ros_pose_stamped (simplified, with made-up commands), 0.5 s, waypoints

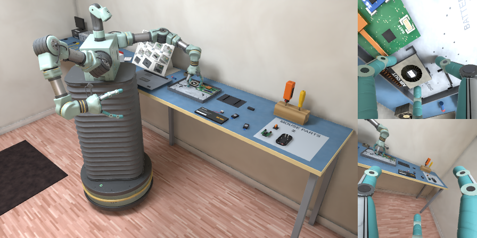R 177 -487 1100, 88 47 -8, 47 -88 -4, 142, tips 0 -82 147, 71 41 147, -71 41 147. L 599 215 849, -5 7 -100, -70 -71 -1, 83, tips 0 47 146, 44 -27 146, -43 -25 146. Base. Camera 439 -1760 1788, 2 85 -53, 100 -3 -1
right_pose: {position: {x: 0.1766, y: -0.4866, z: 1.0996}, orientation: {x: -0.717, y: -0.163, z: -0.654, w: 0.177}}
right_gripper: {position: 0.1421}
right_thumb: {thumb_x: 0.0000, thumb_y: -0.0818, thumb_z: 0.1467}
right_index: {index_x: 0.0707, index_y: 0.0408, index_z: 0.1467}
right_middle: {middle_x: -0.0707, middle_y: 0.0408, middle_z: 0.1467}
left_pose: {position: {x: 0.5994, y: 0.2152, z: 0.8491}, orientation: {x: -0.925, y: 0.378, z: 0.036, w: 0.022}}
left_gripper: {position: 0.0829}
left_thumb: {thumb_x: 0.0000, thumb_y: 0.0468, thumb_z: 0.1464}
left_index: {index_x: 0.0444, index_y: -0.0274, index_z: 0.1463}
left_middle: {middle_x: -0.0428, middle_y: -0.0246, middle_z: 0.1464}
base: {forward: 0.0000, left: 0.0000, turn_left: 0.000}

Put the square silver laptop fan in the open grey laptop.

right_pose: {position: {x: 0.1773, y: -0.4866, z: 1.0995}, orientation: {x: -0.717, y: -0.163, z: -0.654, w: 0.177}}
left_pose: {position: {x: 0.6021, y: 0.2140, z: 0.8560}, orientation: {x: -0.925, y: 0.376, z: -0.054, w: -0.014}}
left_gripper: {position: 0.0906}
left_thumb: {thumb_x: 0.0000, thumb_y: 0.0481, thumb_z: 0.1470}
left_index: {index_x: 0.0536, index_y: -0.0342, index_z: 0.1463}
left_middle: {middle_x: -0.0416, middle_y: -0.0244, middle_z: 0.1464}
base: {forward: 0.0002, left: -0.0001, turn_left: 0.000}
